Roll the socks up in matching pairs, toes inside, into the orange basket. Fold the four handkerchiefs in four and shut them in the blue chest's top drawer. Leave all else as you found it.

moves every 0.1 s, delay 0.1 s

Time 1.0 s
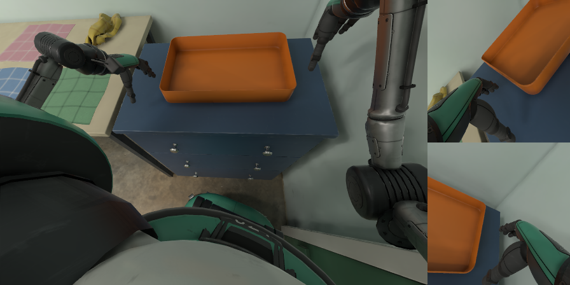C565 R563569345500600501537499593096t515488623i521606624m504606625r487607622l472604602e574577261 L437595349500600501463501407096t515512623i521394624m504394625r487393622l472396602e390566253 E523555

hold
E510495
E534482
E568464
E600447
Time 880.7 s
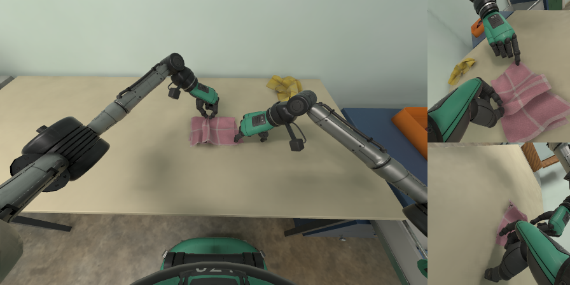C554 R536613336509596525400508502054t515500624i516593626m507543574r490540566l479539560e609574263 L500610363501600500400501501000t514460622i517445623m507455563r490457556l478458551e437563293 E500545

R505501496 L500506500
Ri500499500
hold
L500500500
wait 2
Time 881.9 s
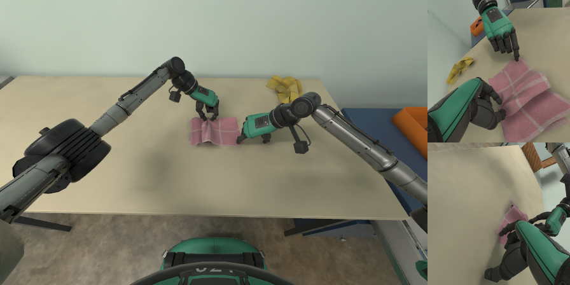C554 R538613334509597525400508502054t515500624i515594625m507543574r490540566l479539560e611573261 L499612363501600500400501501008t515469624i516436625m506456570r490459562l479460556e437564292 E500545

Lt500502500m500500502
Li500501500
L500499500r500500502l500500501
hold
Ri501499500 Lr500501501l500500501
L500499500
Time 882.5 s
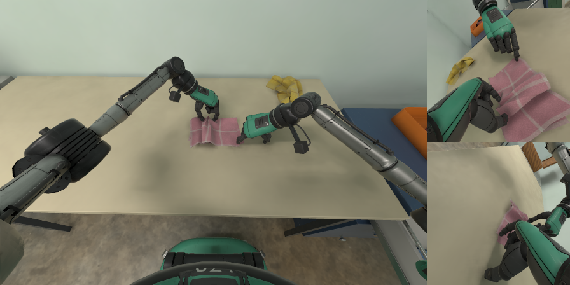C554 R538613334509597525400508502054t515500624i515594625m507543574r490540566l479539560e611573261 L499612363501600500400501501017t515476624i515430626m506456574r490460566l478460559e437564292 E500545

hold
L500498500
Ri501499501
Lt500501500i500499499
L500495500t500507500i500493499
L500490500i500493500e495494502
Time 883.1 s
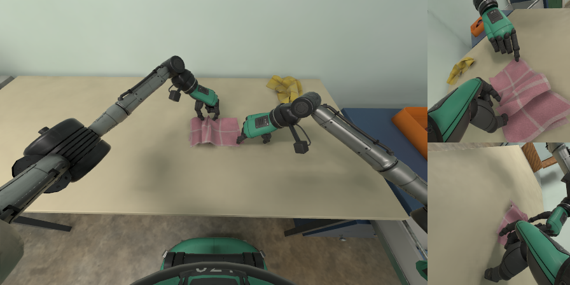C554 R538613335509596525400508502054t515500624i515594626m507543574r490540566l479539560e610573261 L499611363501600500400501501017t515476624i515431625m506456574r490460566l478460559e437563293 E500545

L499486500
Ri501500500 L498485500
L498485500
L499485500t500501500
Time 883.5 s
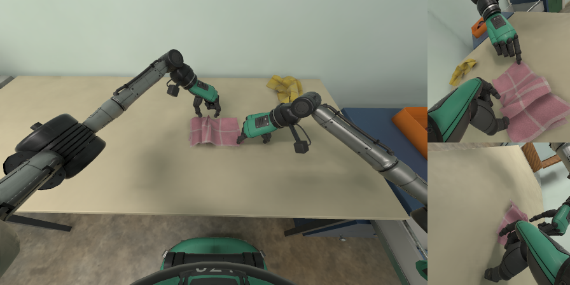C554 R538613334508596525400508502054t515500624i515594626m507543574r490540566l479539560e611573261 L499606363501600500400501501027t515483624i515424625m506456574r490460566l478460559e435561293 E500545

L495489496t500506500i500494500
L488495490501499501500t500512500i500488500
L483500486502499502500t500516500i500484500
L482501485502499502500
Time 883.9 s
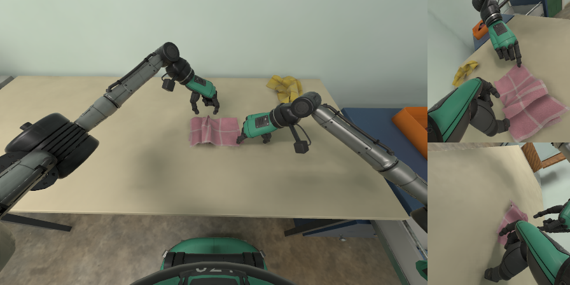C554 R538613334508597525400508502054t515500624i515594626m507543574r490540566l479539560e610573261 L496602361500600501400500500036t515489624i515417626m506456574r490460566l478460559e431561292 E500545

L483500485
L483500485501500502500
Ri500500499 L483500486502500502500
L483500486502499502500
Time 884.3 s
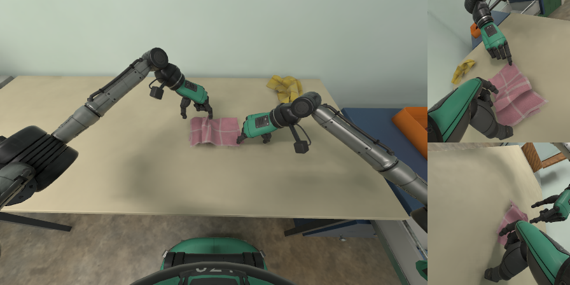C554 R538613335508596525400508502054t515500624i515594626m507543574r490540566l479539560e611573261 L490602355498600503400498499054t515500624i515406625m506456574r490460566l478460559e421564287 E500545

L482500486
L483500486501499501500
Ri501499501 L483501486502499502500
L483500485502499502500
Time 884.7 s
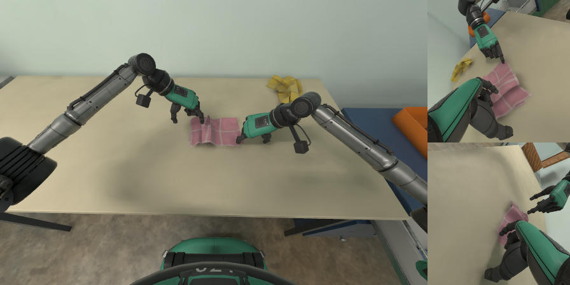C554 R538613334509597525400508502054t515500624i515595625m507543574r490540566l479539560e611573261 L482602349495600507400495498054t515501624i515406625m506456574r490460566l478460559e412565281 E500545

L483500485501499502500
L483500486501499502500
L488500490
L495500496
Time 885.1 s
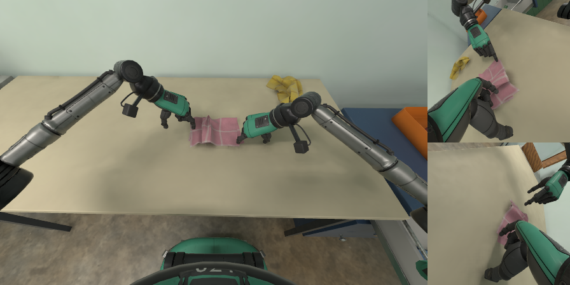C554 R538613335509596525400508502054t515500624i515594625m507543574r490540566l479539560e611573261 L475602343492599509400493496054t515501624i515406625m506456574r490460566l478460559e404564275 E500545

L499500499
L500500500
hold
L501503501
